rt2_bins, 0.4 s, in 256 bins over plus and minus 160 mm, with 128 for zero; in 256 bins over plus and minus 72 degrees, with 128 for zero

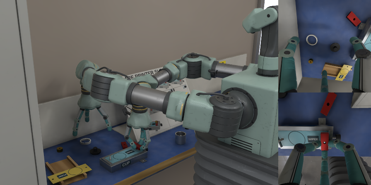R 439 156 53, 3 1 -100, -57 -82 -2, 21, tips 0 -18 146, 16 9 146, -16 9 145. L 641 238 96, 0 0 -100, -83 -56 0, 142, tips 0 81 147, 70 -40 147, -70 -41 147. Base. Camera -401 982 672, 67 -67 -32, -70 -71 -1

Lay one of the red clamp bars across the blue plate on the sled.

0 128 128 127 128 128 128 246 128 128 128 128 128 128 128 128 128 128 128 128 128 128 128 0 128 128 128 128 128 128 128 128 128 128 128 128
